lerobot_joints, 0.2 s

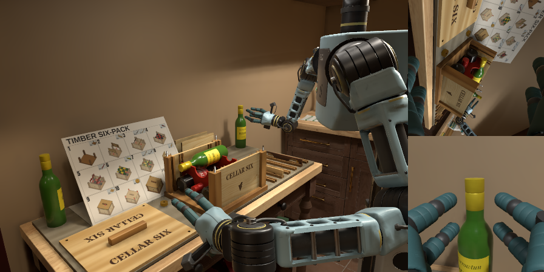R joints 43 84 -117 69 -69 -81 -81, 384 -687 209, 92 -33 19, -34 -94 0, 37, tips 19 -27 130, 19 27 131, -19 27 131, -19 -27 131. L joints -23 19 35 104 -81 79 -60, 391 331 172, 61 -73 -32, 49 3 87, 112, tips 19 66 131, 19 -66 131, -19 -66 131, -19 66 131. Torso joints 862. Base. Camera 222 889 533, 25 -93 -27, -97 -25 -3
{"right_j1.pos": 42.9, "right_j2.pos": 83.6, "right_j3.pos": -117.5, "right_j4.pos": 68.9, "right_j5.pos": -69.4, "right_j6.pos": -80.8, "right_j7.pos": -80.6, "right_grip.pos": 34, "right_thumb_x.pos": 19.0, "right_thumb_y.pos": -26.8, "right_thumb_z.pos": 130.5, "right_index_x.pos": 18.6, "right_index_y.pos": 26.9, "right_index_z.pos": 131.1, "right_middle_x.pos": -18.6, "right_middle_y.pos": 27.5, "right_middle_z.pos": 130.6, "right_ring_x.pos": -18.6, "right_ring_y.pos": -27.1, "right_ring_z.pos": 130.9, "left_j1.pos": -23.4, "left_j2.pos": 19.1, "left_j3.pos": 35.4, "left_j4.pos": 103.5, "left_j5.pos": -81.1, "left_j6.pos": 79.0, "left_j7.pos": -59.6, "left_grip.pos": 100, "left_thumb_x.pos": 18.6, "left_thumb_y.pos": 66.1, "left_thumb_z.pos": 131.0, "left_index_x.pos": 18.6, "left_index_y.pos": -66.1, "left_index_z.pos": 131.0, "left_middle_x.pos": -18.6, "left_middle_y.pos": -66.1, "left_middle_z.pos": 131.0, "left_ring_x.pos": -18.6, "left_ring_y.pos": 66.1, "left_ring_z.pos": 131.0, "t1.pos": 862.3, "forward.pos": 0.0, "left.pos": 0.0, "turn_left.pos": 0.0}

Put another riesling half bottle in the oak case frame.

{"right_j1.pos": 42.9, "right_j2.pos": 83.8, "right_j3.pos": -117.4, "right_j4.pos": 69.4, "right_j5.pos": -69.4, "right_j6.pos": -80.8, "right_j7.pos": -81.0, "right_grip.pos": 34, "right_thumb_x.pos": 19.0, "right_thumb_y.pos": -26.9, "right_thumb_z.pos": 130.4, "right_index_x.pos": 18.6, "right_index_y.pos": 26.9, "right_index_z.pos": 131.1, "right_middle_x.pos": -18.6, "right_middle_y.pos": 27.6, "right_middle_z.pos": 130.6, "right_ring_x.pos": -18.6, "right_ring_y.pos": -27.2, "right_ring_z.pos": 130.8, "left_j1.pos": -23.4, "left_j2.pos": 19.1, "left_j3.pos": 35.4, "left_j4.pos": 103.5, "left_j5.pos": -81.1, "left_j6.pos": 79.0, "left_j7.pos": -59.6, "left_grip.pos": 100, "left_thumb_x.pos": 18.6, "left_thumb_y.pos": 66.1, "left_thumb_z.pos": 131.0, "left_index_x.pos": 18.6, "left_index_y.pos": -66.1, "left_index_z.pos": 131.0, "left_middle_x.pos": -18.6, "left_middle_y.pos": -66.1, "left_middle_z.pos": 131.0, "left_ring_x.pos": -18.6, "left_ring_y.pos": 66.1, "left_ring_z.pos": 131.0, "t1.pos": 862.2, "forward.pos": 0.0, "left.pos": 0.0, "turn_left.pos": 0.0}
